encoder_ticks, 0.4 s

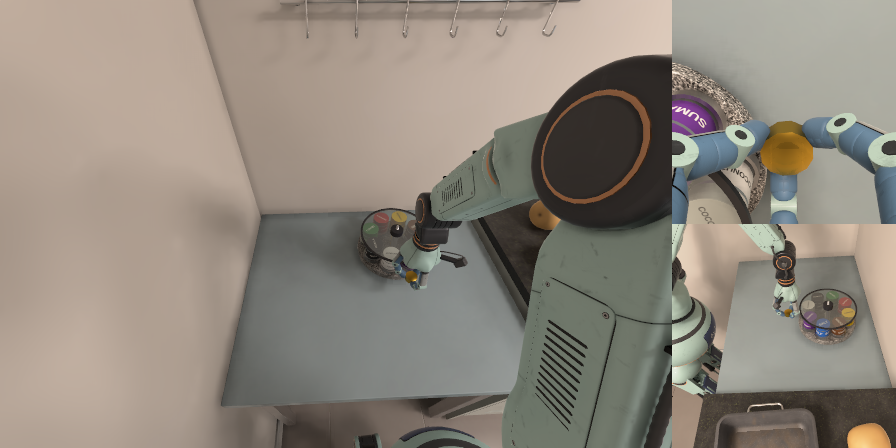R joints 1 21 120 0 33 -128, 408 -9 83, 1 0 -100, -60 80 0, 23, tips 0 -18 146, 18 11 146, -16 9 145. Torso joints 300. Base. Camera 49 207 692, 68 -2 -74, -3 -100 0
2062,2288,3413,2050,2418,591,23,0,-18,146,18,11,146,-16,9,145,300,0,0,2048

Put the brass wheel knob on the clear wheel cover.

2052,2298,3246,2049,2573,438,8,0,10,128,-18,-11,117,19,-10,118,300,0,0,2048
